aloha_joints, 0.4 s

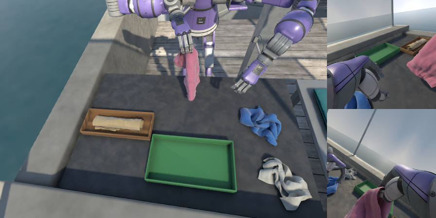R joints 137 57 -89 140 46 -69 84, 489 -82 1123, 43 22 -88, 87 17 47, 0, tips 17 46 122, 21 57 126, 4 51 124, -13 50 122. L joints 130 54 -106 95 110 -40 16, 568 140 981, -17 -38 -91, -91 42 0, 39, tips 15 -20 125, 21 -74 126, 4 -74 126, -13 -74 122. Torso joints 397. Base. Camera 1119 -97 1647, -52 -13 -85, -7 99 -11
[2.261, 0.951, -1.853, 1.666, 1.927, -0.703, 0.274, 0.41, 0.015, -0.020, 0.125, 0.021, -0.074, 0.126, 0.004, -0.074, 0.126, -0.013, -0.074, 0.122, 2.386, 0.998, -1.553, 2.438, 0.807, -1.205, 1.466, 0.00, 0.017, 0.046, 0.122, 0.021, 0.057, 0.126, 0.004, 0.051, 0.124, -0.013, 0.050, 0.122, 0.397, 0.000, 0.000, 0.000]

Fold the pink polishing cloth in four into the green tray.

[2.261, 0.951, -1.853, 1.666, 1.927, -0.703, 0.274, 0.41, 0.015, -0.021, 0.125, 0.021, -0.074, 0.126, 0.004, -0.074, 0.126, -0.013, -0.073, 0.122, 2.387, 0.997, -1.552, 2.443, 0.806, -1.217, 1.474, 0.00, 0.019, 0.067, 0.111, 0.020, 0.039, 0.118, 0.004, 0.047, 0.122, -0.013, 0.050, 0.122, 0.397, 0.000, 0.000, 0.000]
